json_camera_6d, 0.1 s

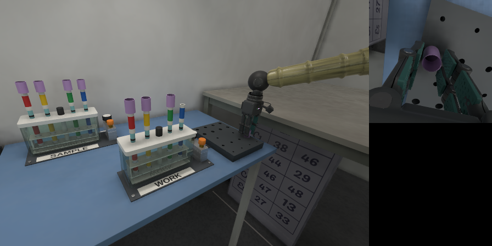R 299 34 793, -7 91 40, -82 18 -55, 32. Camera 1244, 6 -91 -40
{"arm": {"position": [0.299, 0.034, 0.793], "rotation": [0.574, 0.365, -0.733, -0.816, 0.181, -0.549], "gripper": 0.032}}

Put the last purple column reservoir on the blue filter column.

{"arm": {"position": [0.298, 0.035, 0.794], "rotation": [0.575, 0.365, -0.733, -0.816, 0.182, -0.549], "gripper": 0.000}}
